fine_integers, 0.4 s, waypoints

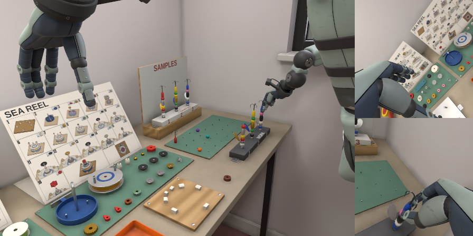R 460 -394 903, 37 22 -90, 50 -86 0, 2, tips 13 29 105, 13 49 106, 6 37 54, -8 35 48. L 435 503 1198, -1 0 -100, -100 0 1, 81, tips 13 10 103, 18 -89 104, 3 -89 105, -11 -90 102. Base. Camera 107 697 1294, 56 -75 -36, -81 -59 -3
45967,-39417,90297,-28498,-7703,-6461,171,1299,2865,10487,1319,4893,10566,567,3698,5443,-811,3494,4819,43497,50318,119802,22180,-22192,-104,8060,1262,1028,10332,1774,-8899,10427,335,-8949,10526,-1055,-9013,10209,0,0,0

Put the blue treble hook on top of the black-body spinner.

45912,-39423,90174,-28572,-7743,-6418,461,1290,2649,10512,1313,5124,10600,561,3694,5425,-809,3497,4810,43490,50348,119796,22203,-22210,0,8060,1262,1028,10332,1774,-8899,10427,335,-8949,10526,-1055,-9013,10209,15,11,3
